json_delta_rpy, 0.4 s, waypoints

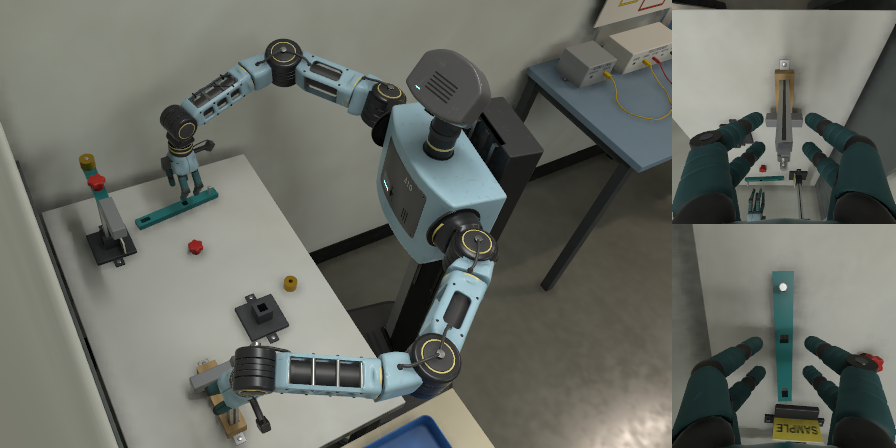R 555 -333 881, 0 0 -100, -30 95 0, 42, tips 19 -29 131, 19 29 131, -19 29 131, -19 -29 131. L 571 320 996, 5 -30 -95, 98 18 0, 42, tips 19 29 131, 19 -29 131, -19 -29 131, -19 29 131. Base. Camera 698 829 2125, -30 -58 -76, -94 33 12

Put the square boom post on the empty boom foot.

{"right": {"position": {"x": 0.0, "y": -0.1, "z": -0.1}, "thumb": {"thumb_x": 0.0, "thumb_y": 0.5, "thumb_z": -0.2}, "index": {"index_x": 0.0, "index_y": 0.4, "index_z": 0.1}, "middle": {"middle_x": 0.0, "middle_y": 0.4, "middle_z": 0.1}, "ring": {"ring_x": 0.0, "ring_y": -0.4, "ring_z": 0.1}}, "left": {"position": {"x": 0.1, "y": 0.2, "z": -26.5}, "rotation": {"roll": 0.0, "pitch": -0.1, "yaw": 0.1}, "thumb": {"thumb_x": 0.0, "thumb_y": 0.1, "thumb_z": 0.2}, "index": {"index_x": 0.0, "index_y": -0.3, "index_z": 0.0}, "middle": {"middle_x": 0.0, "middle_y": -0.3, "middle_z": 0.1}, "ring": {"ring_x": 0.0, "ring_y": 0.3, "ring_z": 0.0}}, "base": {"forward": 0.0, "left": 0.1, "turn_left": 0.0}}
